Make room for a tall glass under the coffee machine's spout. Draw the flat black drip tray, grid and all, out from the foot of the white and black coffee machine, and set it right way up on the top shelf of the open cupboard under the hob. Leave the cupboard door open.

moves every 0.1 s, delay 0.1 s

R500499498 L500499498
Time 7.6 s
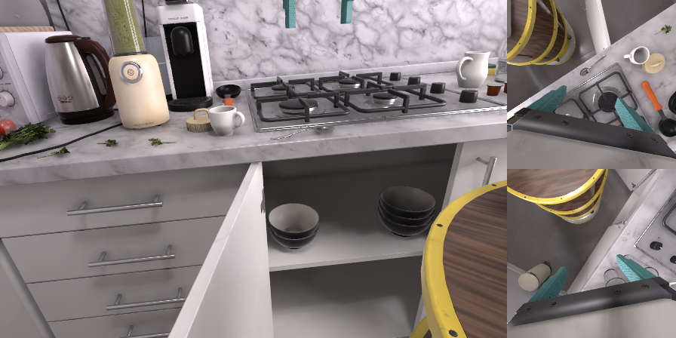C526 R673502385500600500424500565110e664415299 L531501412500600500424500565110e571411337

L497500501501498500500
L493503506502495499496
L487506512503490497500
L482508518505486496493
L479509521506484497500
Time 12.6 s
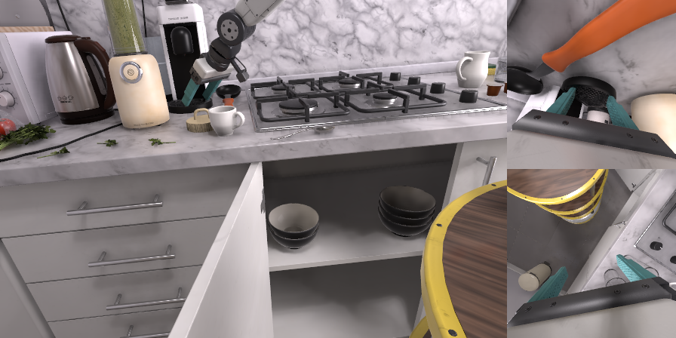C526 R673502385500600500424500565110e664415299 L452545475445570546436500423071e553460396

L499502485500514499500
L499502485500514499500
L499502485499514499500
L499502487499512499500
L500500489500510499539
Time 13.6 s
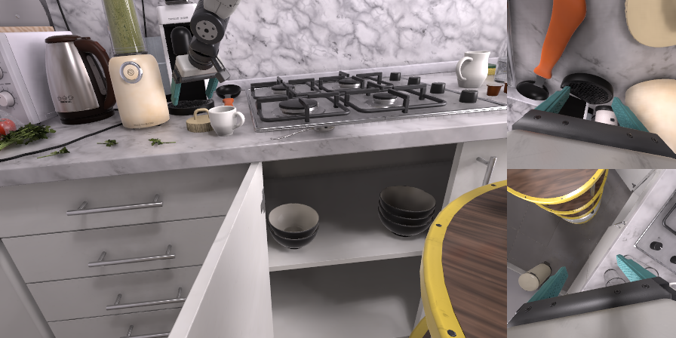C526 R673502385500600500424500565110e664415299 L452541466460571558417500444105e531448372

L507496500500481500500
L508498500500480500500
L507498499500480501500
L508498500500480501500
L508497500500480501500
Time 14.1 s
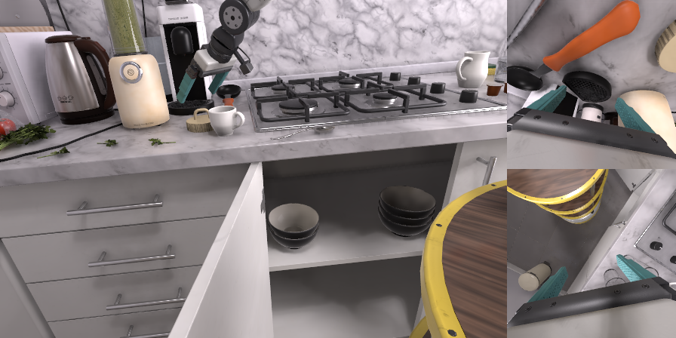C526 R673502385500600500424500565110e664415299 L455540467443571541442500419110e555449390

L508497500500481501500
L508498500500483501500
L506498500500487501500e526535521
L504498499499491500500
hold
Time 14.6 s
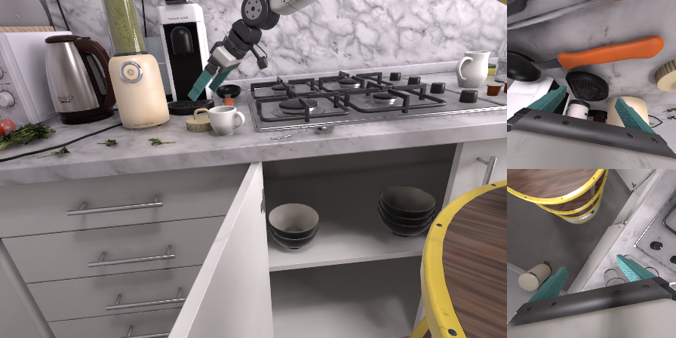C526 R673502385500600500424500565110e664415299 L459539468433571523468500405110e576467406

L500500499500499500500
hold
L500499498
L500499498500499500500
L500500500500497500500
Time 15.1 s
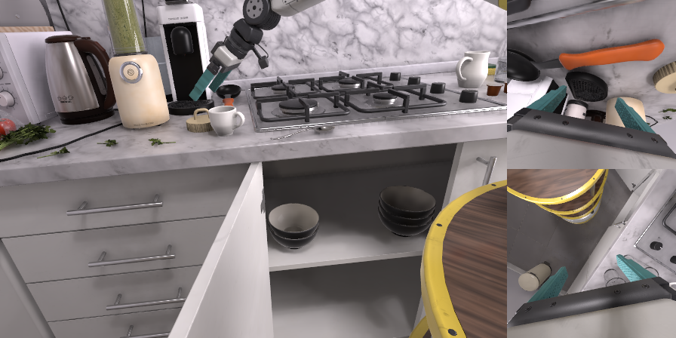C526 R673502385500600500424500565110e664415299 L460539468433571521470500404110e578470408

L499502503500493500500
L499505506500489500500
L499506508500487501500
L499508508501485501500
L498510506501486500500
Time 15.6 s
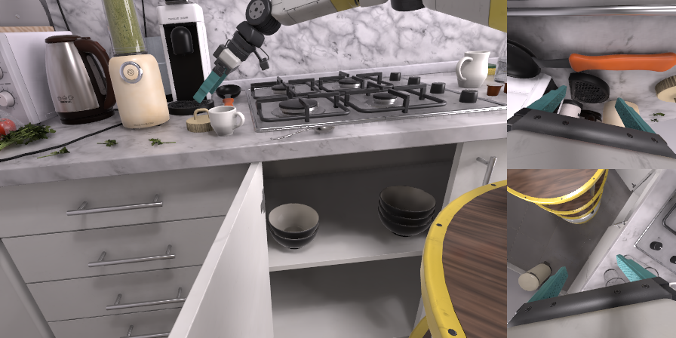C526 R673502385500600500424500565110e664415299 L459542471430571508488500401110e577482412

L494516503500492500500
L491518500
L489513499
L489506499
L489502498
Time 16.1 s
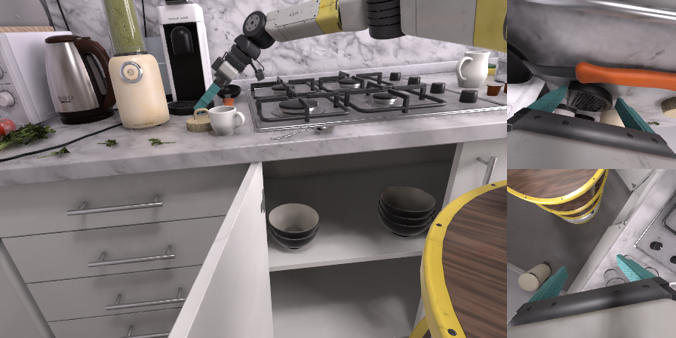C526 R673502385500600500424500565110e664415299 L455549473429570501499500400110e569494413

L491500499
hold
L499498498
L500498498
L500498498500500500495
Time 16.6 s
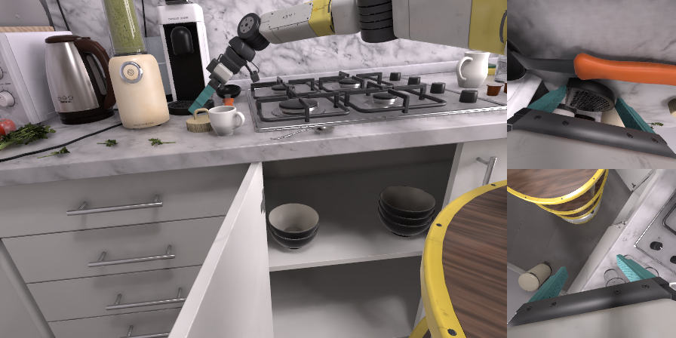C526 R673502385500600500424500565110e664415299 L452550473429571501498500400110e564495412

L500499499
hold
L500499498
L500499498500500500495
hold
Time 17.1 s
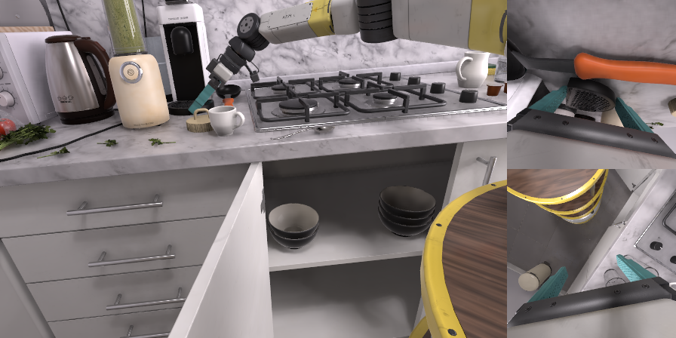C526 R673502385500600500424500565110e664415299 L452550473429570501498500400106e564495412

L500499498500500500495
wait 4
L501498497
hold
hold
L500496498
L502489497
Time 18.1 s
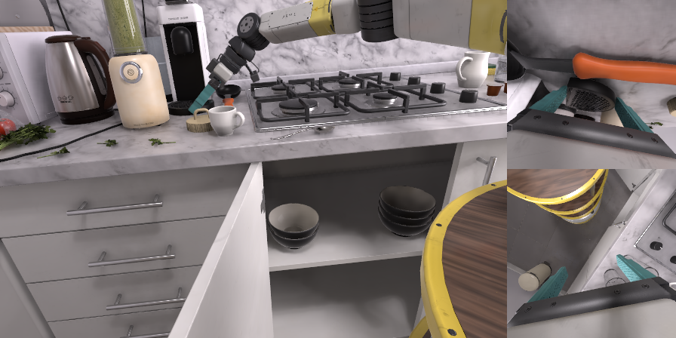C526 R673502385500600500424500565110e664415299 L452550472429571501498499400105e564495412

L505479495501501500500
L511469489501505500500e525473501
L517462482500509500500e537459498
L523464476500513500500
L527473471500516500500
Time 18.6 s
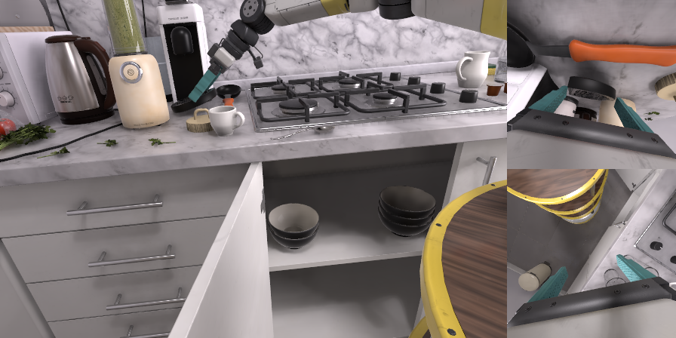C526 R673502385500600500424500565110e664415299 L456538468430571507491500400106e575482412

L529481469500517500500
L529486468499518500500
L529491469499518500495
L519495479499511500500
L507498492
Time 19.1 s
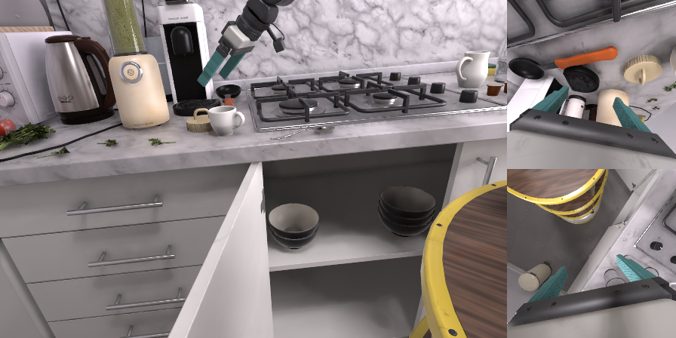C526 R673502385500600500424500565110e664415299 L471528453435570529459500409100e585443393

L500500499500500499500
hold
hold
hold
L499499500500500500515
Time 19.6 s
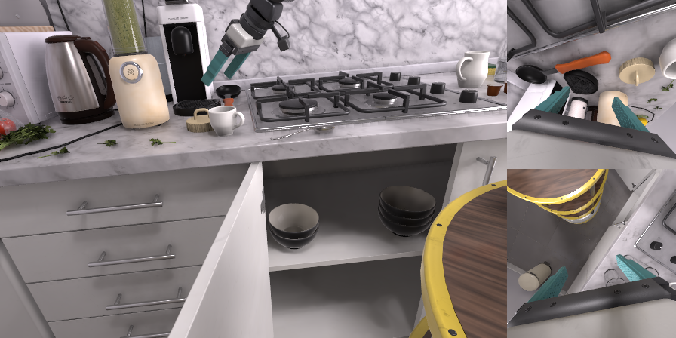C526 R673502385500600500424500565110e664415299 L473528451437571531456500410095e584440390

L495503505500497500500
L489507511500494500500
L482512520500490500500
L476516527500487500500
L473519530500486500500
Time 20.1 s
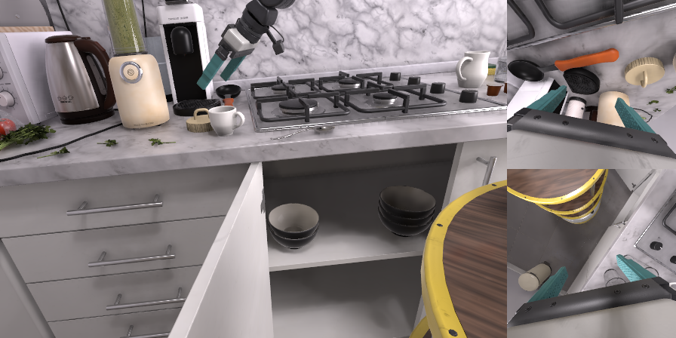C526 R673502385500600500424500565110e664415299 L468531457434571525464500407110e585452399

L474519529501486501500
L479520521501490501500
L486519511501494501500
L492513501
L496508496500500500500
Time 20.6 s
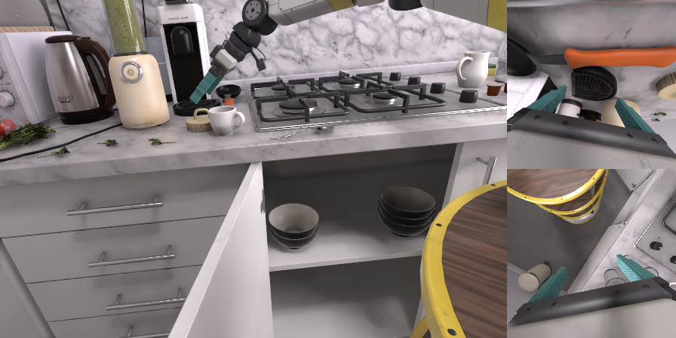C526 R673502385500600500424500565110e664415299 L456542470430571510485500401110e575483412

L497503493
L498500493
L499498493
L499498493
hold
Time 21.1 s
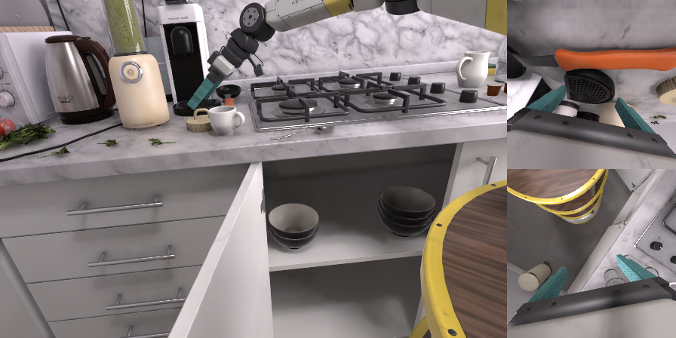C526 R673502385500600500424500565110e664415299 L455545467430571510485500401110e575483412

hold
hold
L497499500501503500500
L493500501502506500500
L490500501504508499500
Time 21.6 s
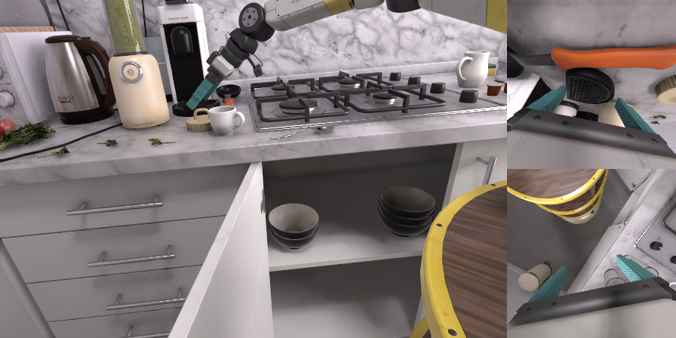C526 R673502385500600500424500565110e664415299 L454545467430571512483500401110e574481411

L489501502505508499500
L491501501505506499500
L495502500505504498500
hold
L499499499502501500500
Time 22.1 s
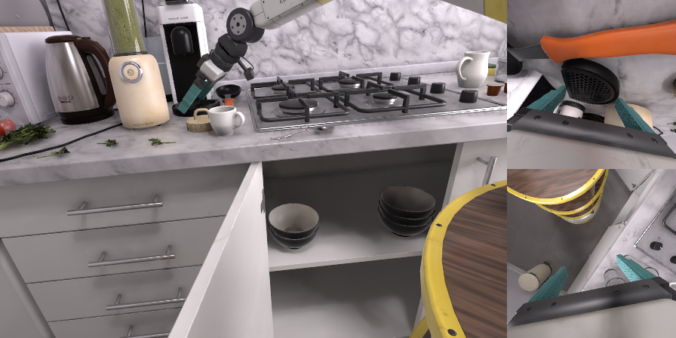C526 R673502385500600500424500565110e664415299 L449546468434571525472508404110e567473407

L500499499
L500498498500500500497
hold
hold
L500499498500500500497
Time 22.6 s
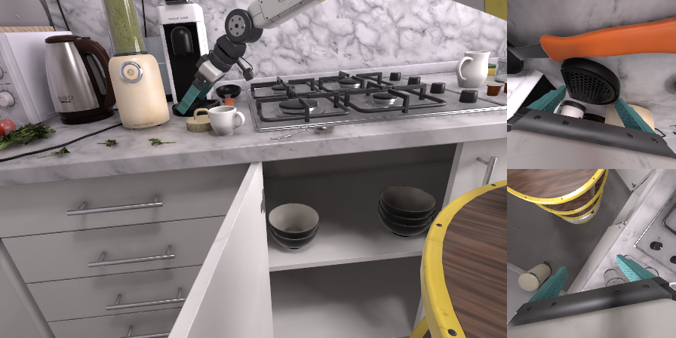C526 R673502385500600500424500565110e664415299 L449546468434570527471509405107e566472407

hold
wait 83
L500499498500500500495
hold
hold
hold
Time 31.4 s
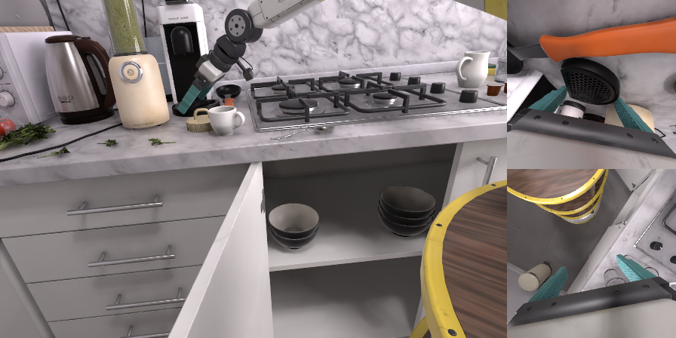C526 R673502385500600500424500565110e664415299 L449546468434570527471509405107e566472407

hold
L500499499500500500504
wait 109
L500499498500500500510
hold
hold
hold
hold
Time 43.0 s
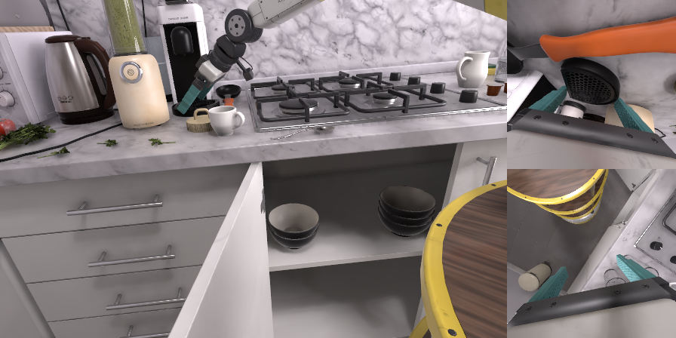C526 R673502385500600500424500565110e664415299 L449546468434570527471509405110e566472407

hold
hold
L500498499501500500500
L500497499501500500497
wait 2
L501499498500500500496
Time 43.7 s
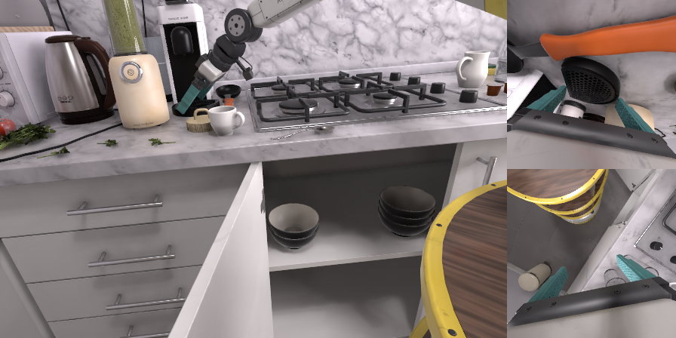C526 R673502385500600500424500565110e664415299 L449546468434570527471510405110e566471407

L501499498500500500497
L500499499
L500499499
hold
hold
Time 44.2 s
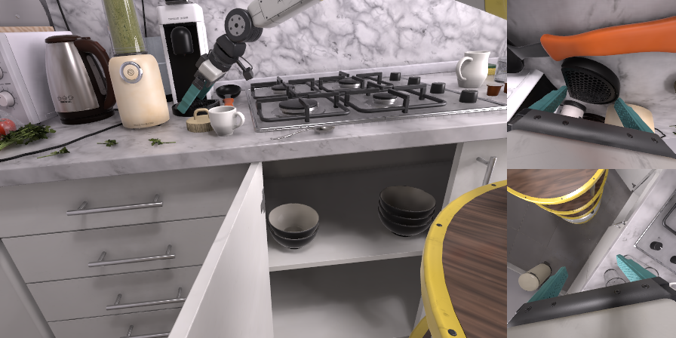C526 R673502385500600500424500565110e664415299 L449546468434570527471510405106e566471407

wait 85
L500499498500500500504
hold
L501498498
L506495498497499501500
L512491496493498502500
L520490494492497502500e528513510
L523493491492497502500
